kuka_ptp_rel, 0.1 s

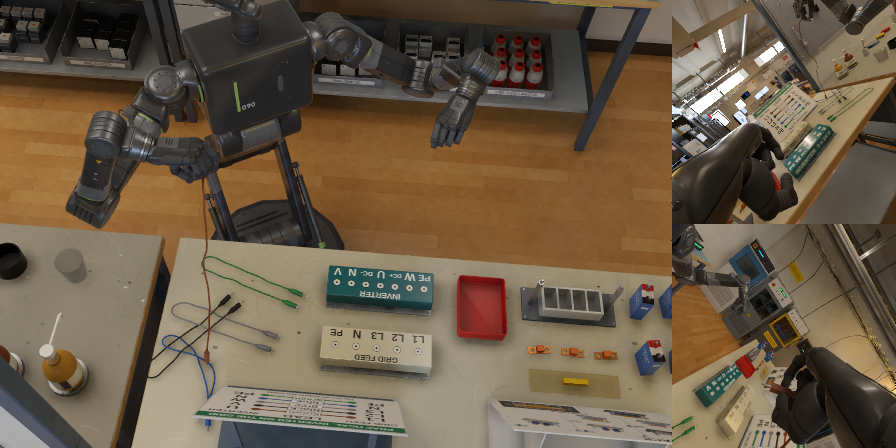R joints 69 50 -5 110 106 -93 -20, 372 -231 469, 41 32 -85, 19 89 42, 2, tips 19 34 107, 20 56 108, 7 45 62, -10 44 55, -22 42 51. L joints 12 47 32 112 102 -95 -34, 361 351 255, 24 -35 -91, -52 74 -42, 10, tips 17 -29 106, 18 -65 107, 6 -43 74, -10 -40 66, -22 -39 59. Torso joints 369. Base. Camera 1285 -375 1716, -48 23 -85, 42 91 1

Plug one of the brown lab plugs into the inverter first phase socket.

R: PTP_REL {A1 -1.28, A2 -1.07, A3 -0.41, A4 1.41, A5 -1.35, A6 1.36, A7 -1.38}
R: GRIP(0.3)
L: GRIP(10.5)
